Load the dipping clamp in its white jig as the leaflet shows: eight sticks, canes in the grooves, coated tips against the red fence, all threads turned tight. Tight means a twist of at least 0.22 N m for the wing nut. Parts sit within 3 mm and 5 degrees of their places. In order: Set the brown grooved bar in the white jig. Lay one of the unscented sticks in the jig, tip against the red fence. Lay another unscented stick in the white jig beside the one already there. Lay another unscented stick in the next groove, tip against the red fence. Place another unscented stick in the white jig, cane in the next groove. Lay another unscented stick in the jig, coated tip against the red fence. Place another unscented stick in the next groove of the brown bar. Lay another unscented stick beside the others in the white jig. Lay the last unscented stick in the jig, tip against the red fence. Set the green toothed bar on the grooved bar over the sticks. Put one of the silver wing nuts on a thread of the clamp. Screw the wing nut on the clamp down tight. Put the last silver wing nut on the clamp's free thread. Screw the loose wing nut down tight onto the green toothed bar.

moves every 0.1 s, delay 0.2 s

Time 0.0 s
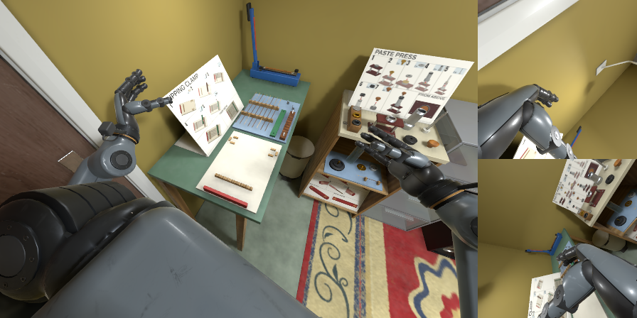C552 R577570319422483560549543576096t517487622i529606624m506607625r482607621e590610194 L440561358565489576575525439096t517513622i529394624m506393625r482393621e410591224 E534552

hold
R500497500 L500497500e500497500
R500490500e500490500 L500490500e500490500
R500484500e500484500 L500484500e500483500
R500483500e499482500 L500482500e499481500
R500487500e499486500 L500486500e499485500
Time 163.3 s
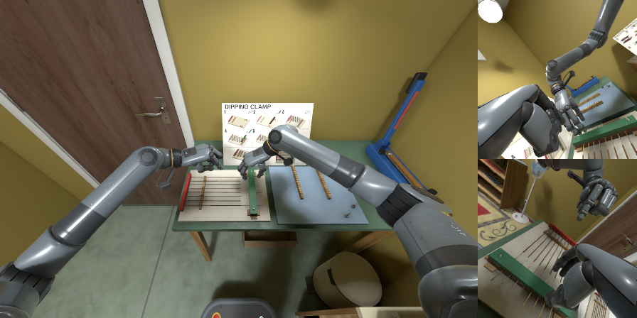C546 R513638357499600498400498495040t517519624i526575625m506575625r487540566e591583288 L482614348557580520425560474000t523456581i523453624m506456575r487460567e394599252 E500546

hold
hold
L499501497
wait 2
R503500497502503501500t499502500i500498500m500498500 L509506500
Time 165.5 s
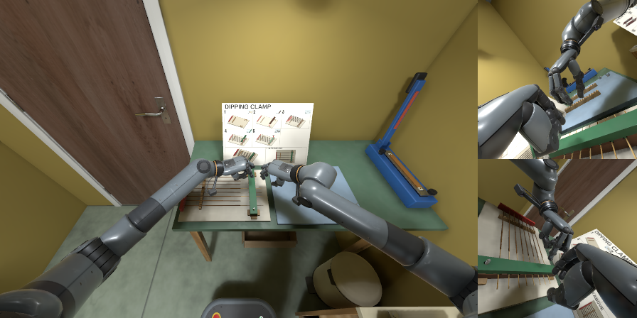C546 R530637350485595528428470563026t517525623i525568625m506568624r487540567e611597248 L511639358557580520425561474000t523456581i523453624m506456575r487460567e417609267 E500546

R512501492505517504500
R516502490503517504500
R522502488501517503500
R532501486495515501500
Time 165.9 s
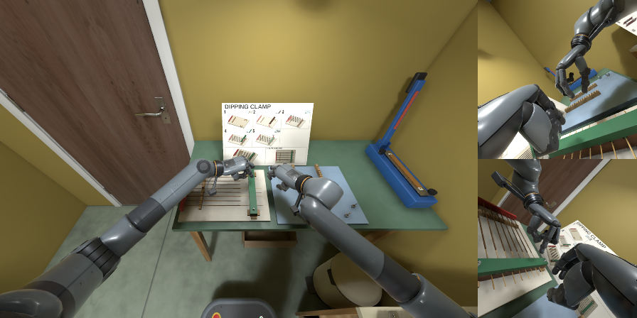C546 R536636348487591538448461576026t517525623i525568625m506568624r487540567e603608232 L511639358557580520425561473000t523456581i523453624m506456575r487460567e416609266 E500546

R540500484490513500500
R544500483486509499500
R545501483484506498500
R546501483483504497500
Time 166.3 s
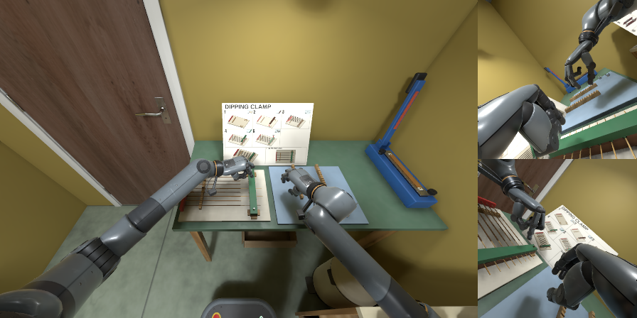C546 R550636343493593535468465588026t517525623i525568625m506568624r487540567e600610221 L511639358557580520425561474000t523456581i523453624m506456575r487460567e417609267 E500546

R546501483483502497500
R547503482486498497500
R549505481489495498500
R549508480493491499500
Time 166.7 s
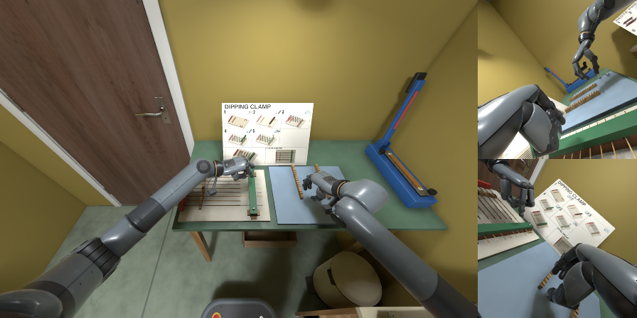C546 R569637335498599511473488596026t517525623i525568625m506568624r487540567e613598220 L511639358557580520425561473000t523456581i523453624m506456575r487460567e416609266 E500546

R548509480496487499500
R546510480498484499500
R543511481499484500500
R531515486500488501500
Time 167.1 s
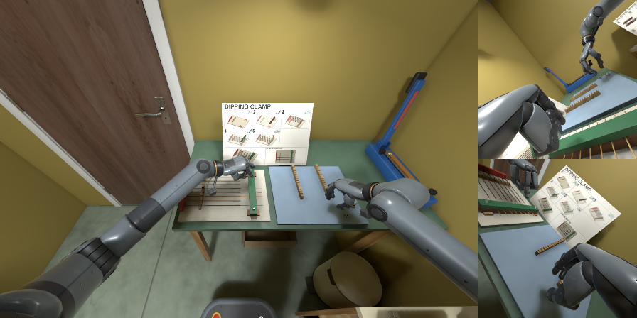C546 R590640328500600500460500592026t517525623i525568625m506568624r487540567e621582215 L511639358557580520425561473000t523456581i523453624m506456575r487460567e416609266 E500546

R517517491500493501500
R507512494
R501506497
R499502498
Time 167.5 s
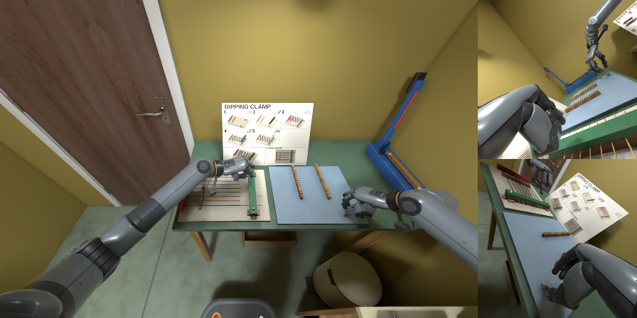C546 R604646323500600500444500583026t517525623i525568625m506568624r487540567e623577213 L511639358557580520425561473000t523456581i523453624m506456575r487460567e416609266 E500546

hold
hold
hold
R500504498500502500500
R499508499500504500500
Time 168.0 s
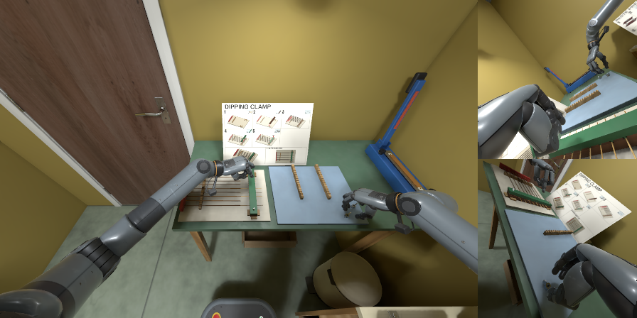C546 R605647322500600500444500583026t517525623i525568625m506568624r487540567e623577213 L511639358557580520425561473000t523456581i523453624m506456575r487460567e416609266 E500546

R499511499500504500500
R500511498500503500500
R500511498
R500510498
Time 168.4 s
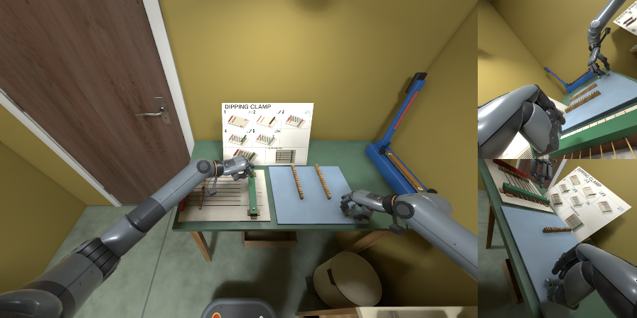C546 R605650323500600499448501585026t517525623i525568625m506568624r487540567e623578213 L511639358557580520425561473000t523456581i523453624m506456575r487460567e416609266 E500546

R500509498
R500509498
hold
hold
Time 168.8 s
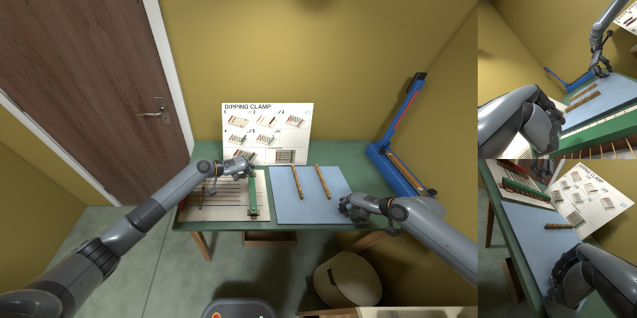C546 R605654323500600499449501586026t517525623i525568625m506568624r487540567e622580214 L511639358557580520425561473000t523456581i523453624m506456575r487460567e416609266 E500546

Ri500501500
hold
Rt500502500i500497500m500497500
Rt500504500i500495500m500495500
hold
Rt500503500i499494500m500495500
Rt500503500i500495500m500495500
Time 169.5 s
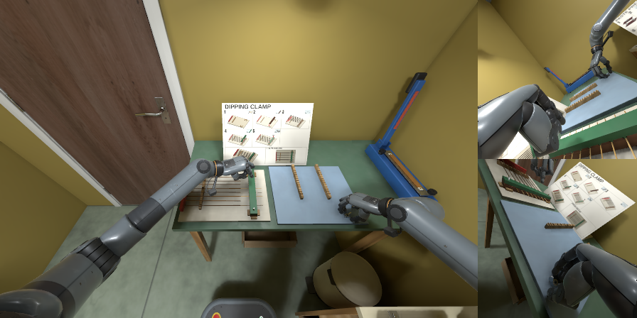C546 R605655323500600499449500586022t517527623i525566625m506566624r487540567e622581214 L511639358557580520425561473000t523456581i523453624m506456575r487460567e417609266 E500546

Ri499494500m500495500
Rt500503500i499494499m500495500
Rt500503500i499494499m500495500
Rt500503500i499494500m500495500
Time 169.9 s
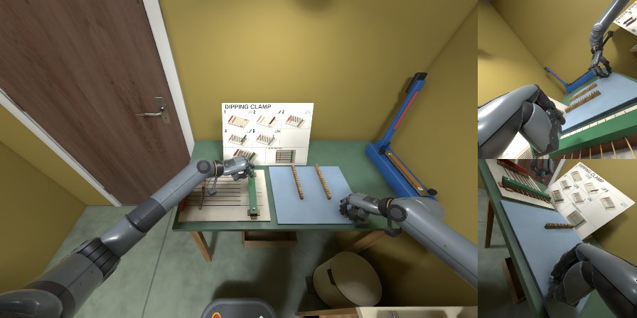C546 R605655323500600499449500586013t517531623i525560625m506560625r487540567e622581214 L511639358557580520425561473000t523456581i523453624m506456575r487460567e417609266 E500546

Rt500501500m500495500
Rt500502499i500500499m500499499
Rt501507498i500499498m500498498r500500498
Rt501510497i500498498m500498498r500500497 L500502499
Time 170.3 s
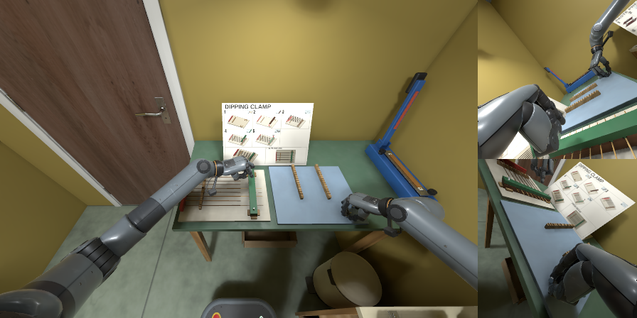C546 R605655323500600499449500586006t517532624i524555625m506555625r487540567e622581214 L511639358557580520425561473000t523456581i523453624m506456575r487460567e417609267 E500546

R500498497i500497499r500500497 L500508500
R500493497i500496499m500496498r500500497 L501514502
R500489498t500506499r500500497 L501518504499500500500
R499485499t500503500i500497499m500497499r500500497 L501517504
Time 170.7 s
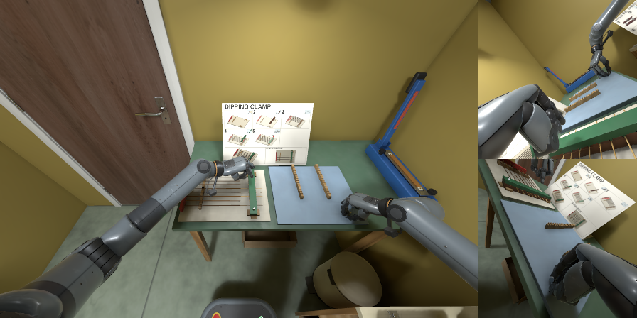C546 R605655323500600499449501586005t517534623i524556624m506555624r487540564e622581214 L511640358557580520425561474000t523456581i523453624m506456575r487460567e417609267 E500546

R495477499500501500500t500504499r500500497 L500513502500500500500
R487470499 L500509499
R470474499500502500500r500501498 L499507498
R455483501500503500500 L498506498
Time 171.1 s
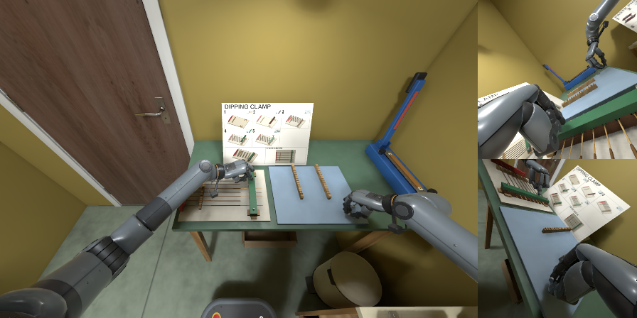C546 R604648323500600499449501586005t517533623i524555624m506555625r487540560e623578213 L512647360558579519425561473000t523456581i523453624m506456575r487460567e421610267 E500546

R447490503500503500500 L498505498
R446492505501503500500t500506498r500501499 Li500501500
R447494508t501507498i500497499m500496498
R448496510501502500500t501508498r500501499
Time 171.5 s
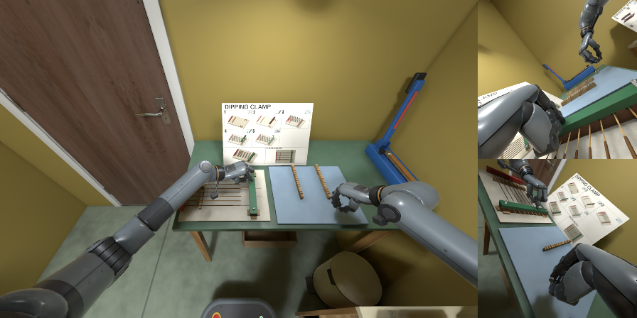C546 R587639324500600499452501588005t517533623i524555624m506555625r487541559e623578215 L512649361558579519425561473000t523456581i524452624m506456575r487460567e422611268 E500546

R448498512r500501499 Li500503499
R447499513
R448500512500500501500
R447501510 Li500504499
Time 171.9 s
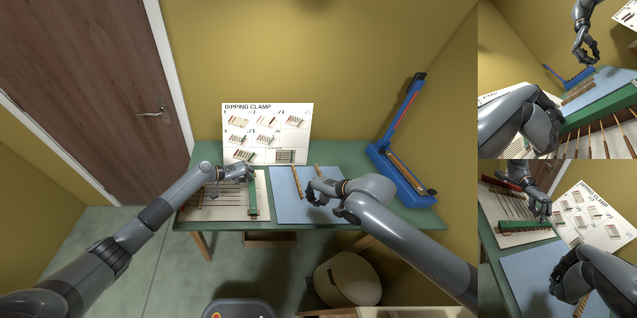C546 R564637329501600500455501589004t517534623i524555624m506555625r486542557e619589225 L512649360558579519425561473000t523456581i524451624m506456575r487460567e422611268 E500546

R447502504500501500500
R446502496t500505498 Li500504498
R447502489500501499500t500506498 Li500504498
R450502485t501507498 Li500505498
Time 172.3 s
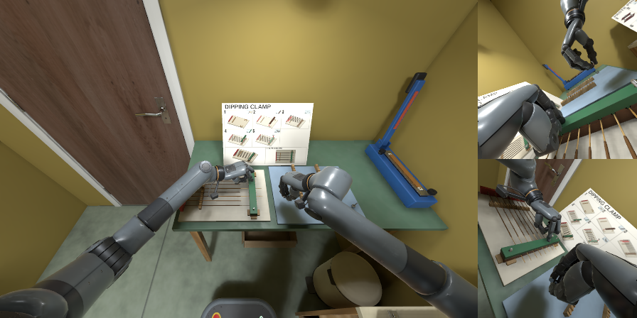C546 R541637333501600499455501590004t517534623i524555624m506555625r486543557e610600240 L512649360558579519425561473000t523456581i524452624m506456575r487460567e422611268 E500546

R455504484500501500500 Li499506498
R464508485499501500500
R477514490499501500500
R490517495
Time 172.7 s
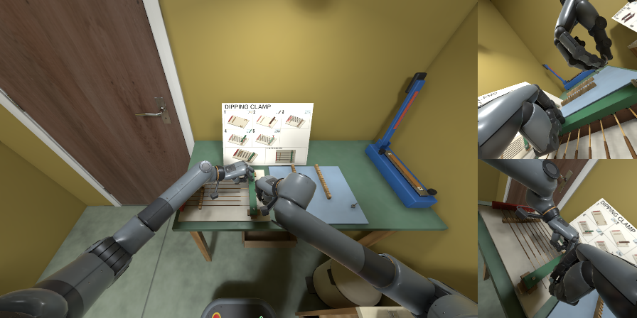C546 R519637328502600499457502590004t517534623i524555624m506555624r486543557e599609248 L512649360558579519426561473000t523456581i524452624m506456575r487460567e422611268 E500546

R497513498t500505499r500500499
R500507498t500504499i500498499m500497498r500499500
Rm500497499r500500501
Rr500500501
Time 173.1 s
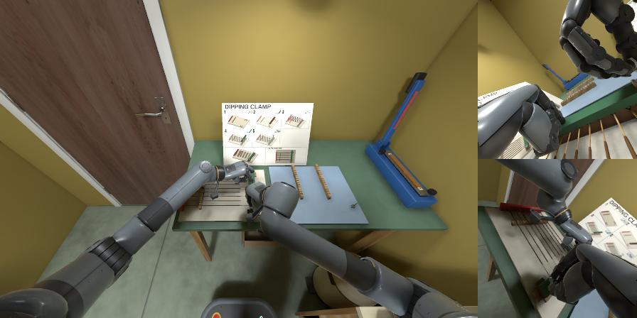C546 R513642325502600498458502591005t517534623i524555624m506555624r486543557e594612248 L512649360558579519426561473000t523456581i524452624m506456575r487460567e422611268 E500546

Li500506498
hold
hold
hold
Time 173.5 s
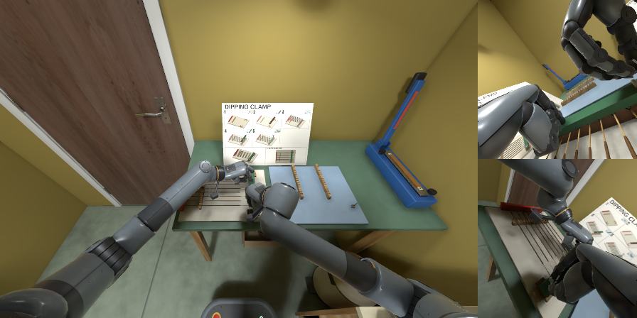C546 R513643325502600498458502591005t517533623i524555624m506555625r486543557e594612248 L512649360558579519426561473000t523456581i524453624m506456575r487460567e422611268 E500546

hold
R500502500
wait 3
R500504500500500499500
R500507500500500498500
R499507500
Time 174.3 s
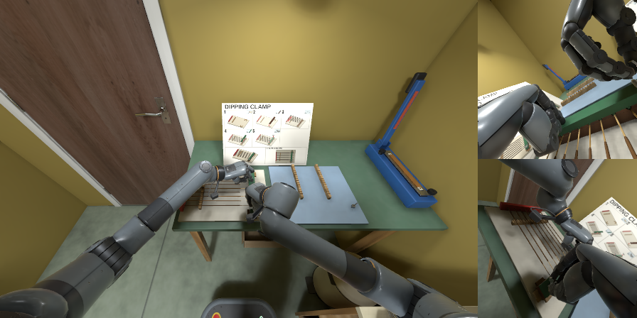C546 R513643325502600498458502591005t517533623i524555624m506555625r486543557e594612248 L512649360558579519426561473000t523456581i523453624m506456575r487460567e422611268 E500546

R499505499 Li499506498
R500505499
R500505499
R500505499
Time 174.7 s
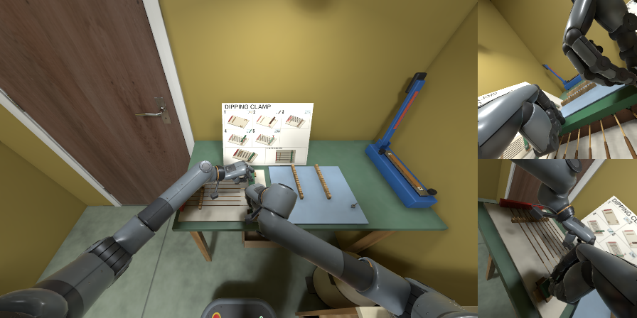C546 R513645326503600498458503591005t517533623i524555624m506555625r486543557e594613248 L512649360558579519426561473000t523456581i524453624m506456575r487460567e422611268 E500546

hold
hold
hold
hold
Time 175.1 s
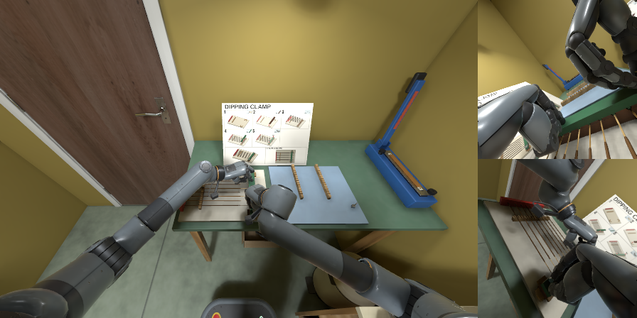C546 R513646326504600498458503591005t517533623i524555624m506555625r486543557e593613248 L512649360558579519426561473000t523456581i523453624m506456575r487460567e422611268 E500546

Rt500503499i500499500m500499499
Rt500501500i500501500m500499500
Rt500499500m500501500
Rt500498500i500502500m500502500
Rt500498500i500503500m500503500 Li500505498
Rt500497500i500503500m500503500
Rt500493500i501509500m500510500r500499503
Rt500495500i501509501r500499505
Rt500498500r500499505
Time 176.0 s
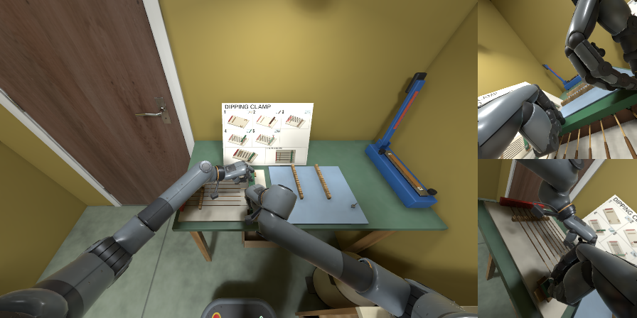C546 R513646326503600498458503591011t517530623i524558624m506558625r486543557e593613248 L512649360558579519426561473000t523456581i523453624m506456575r487460567e422611268 E500546

Rr500499505 Li500504498
R500501499r500499504
R500499499r500499503
R500494499 Li500503499
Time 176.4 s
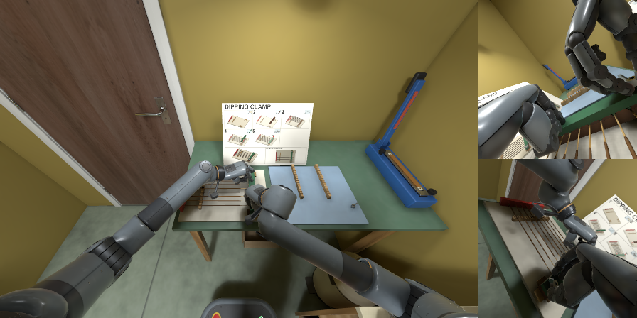C546 R513646326503600498458503591024t517526623i525566625m506567625r487541563e593613248 L512649360558579519426561473000t523457581i523453624m506456575r487460567e422611268 E500546

R500487499r500500501
R500484498
R500483499 Li500505498
R500487499
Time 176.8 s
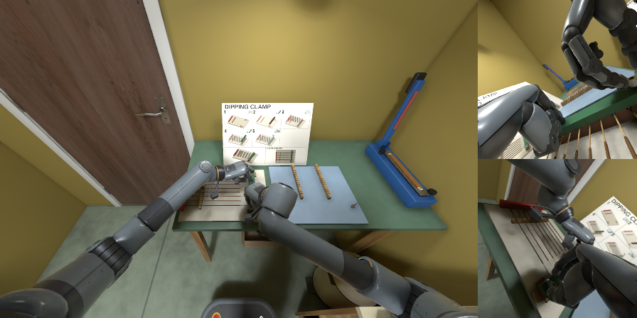C546 R513643326503600498458503591024t517526623i525567625m506567625r487540566e593612249 L512649360558579519426561473000t523457581i523453624m506456575r487460567e422611268 E500546

hold
hold
hold
Rt500499500i500502500 Li500504498
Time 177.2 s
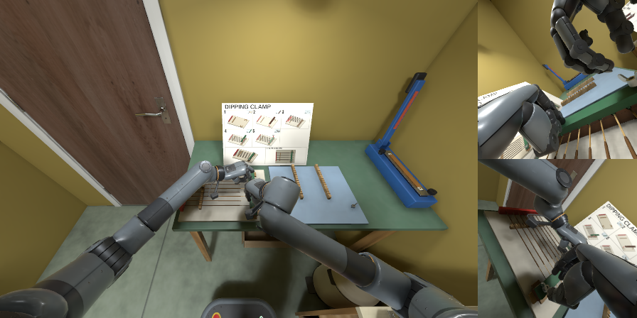C546 R513637326503600498458503591024t517526623i525567625m506567625r487540567e593612251 L512649360558579519426561473000t523456581i523453624m506456575r487460567e422611268 E500546

Rt500491502i501512502m500492494
Rt499477502i502525502m500479477
Rt500470500i503532499m500478461 Li500503499
Rt500471497i502526497m500487461
Rt501481496m500498478 Li500503498
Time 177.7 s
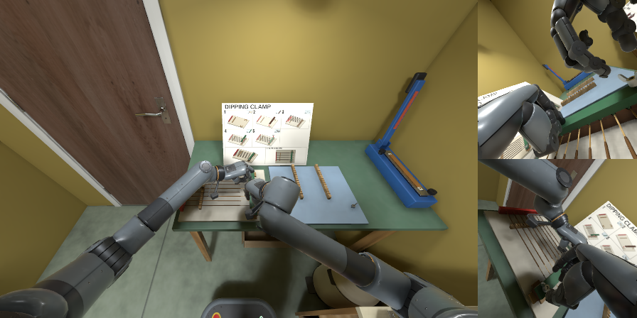C546 R513637326503600498458503591035t517517625i526580627m506556616r487540567e593612251 L512649360558579519426561473000t523457581i523453624m506456575r487460567e422611268 E500546

Rm500499491 Li500504498
Rm500500495
Li500506497
Rm500501498
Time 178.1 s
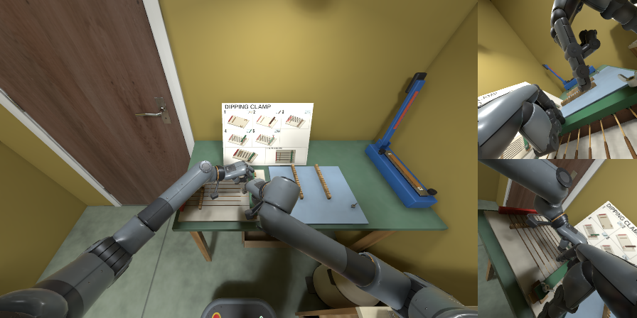C546 R513637326503600498458503591069t517488622i529604624m506544579r487540567e593612251 L512649360558579519426561473000t523456581i524452624m506456575r487460567e422611268 E500546

hold
Li500505498
R500501499 Li499507498
hold
Li499508497
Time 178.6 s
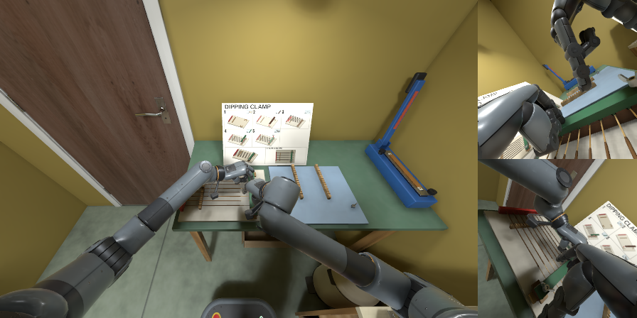C546 R513637326503600498458503591070t517487622i529604624m506544575r487540567e593612251 L512649360558579519426561473000t523456581i524452624m506456575r487460567e422611268 E500546

Li499506497
hold
hold
Li499507497
